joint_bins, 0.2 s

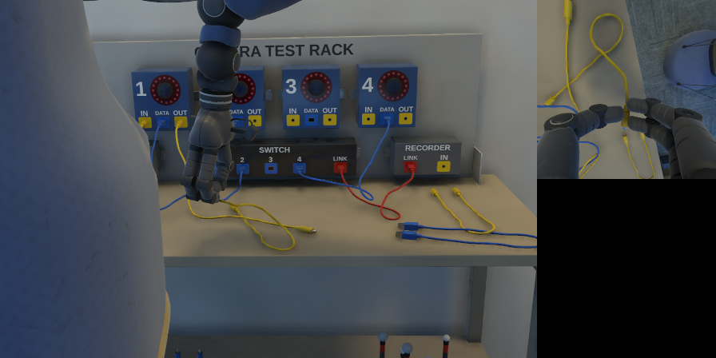R joints 100 49 -117 120 -63 -3 4, 642 -234 901, 3 11 -99, -90 43 2, 3, tips 0 -15 160, 15 9 161, -15 12 161. Torso joints 748. Camera -500 -284 1294, 95 -5 -30, -6 -100 -3

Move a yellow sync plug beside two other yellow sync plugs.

121 111 126 120 134 129 102 0 128 128 128 128 128 128 128 128 128 123
